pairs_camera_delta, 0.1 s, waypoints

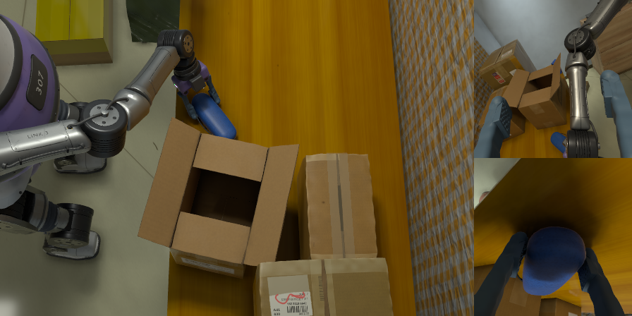R -88 -139 1624, 28 64 71, 80 -57 19, 57. L -163 -409 1279, -7 99 -15, -98 -4 18, 100. Camera 2263, 1 -33 -94

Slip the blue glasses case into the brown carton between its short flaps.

R: position x=+0 y=-3 z=-10 rotation rx=-0.4 ry=-0.7 rz=-0.8 grip=-10 | L: position x=+0 y=+0 z=+0
